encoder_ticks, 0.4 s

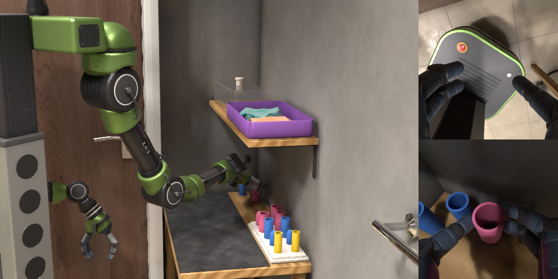R joints 3 24 71 45 -47 63, 801 -216 800, 78 -18 -59, -22 -98 1, 27, tips 0 -22 145, 12 22 146, -12 23 147. L joints -34 -32 117 23 -52 142, 258 60 645, 0 0 -100, 45 -89 0, 56, tips 0 37 145, 12 -36 147, -12 -36 146. Torso joints 528. Base. Camera -873 -1267 1480, 77 59 -24, 61 -80 0
2077,2317,2861,2561,1510,2760,27,0,-22,145,12,22,146,-12,23,147,1660,1688,3384,2312,1459,3664,56,0,37,145,12,-36,147,-12,-36,146,528,0,0,2048

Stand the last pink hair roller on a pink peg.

2058,2303,3005,2349,1419,3026,12,0,-14,143,12,15,144,-12,15,145,1659,1688,3385,2312,1459,3664,56,0,37,145,12,-36,147,-12,-36,146,528,0,0,2048
